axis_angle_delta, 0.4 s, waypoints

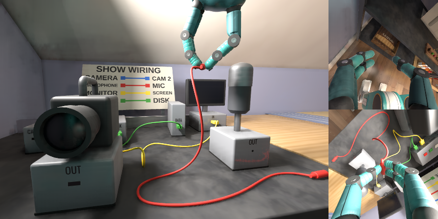R 429 -207 998, 26 6 -96, 66 72 22, 6, tips 0 -12 145, 12 10 147, -12 11 146. L 237 236 547, 68 -18 -72, 23 -87 44, 40, tips 0 29 145, 12 -28 146, -12 -28 146. Base. Camera 178 -32 940, 93 -35 -12, -35 -94 0

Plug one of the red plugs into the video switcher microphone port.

right position: 10.9 8.3 -7.1; rotation: -0.01 0.14 0.99 16.5; gripper: 0.0; thumb: 0.0 0.8 -0.3; index: 0.0 -0.7 -0.3; middle: 0.0 -0.7 -0.2
left position: 0.0 0.0 0.0; gripper: 4.0; thumb: 0.0 0.0 -0.1; index: 0.0 0.0 0.0; middle: 0.0 0.0 0.0
base: 0.0 0.0 0.0
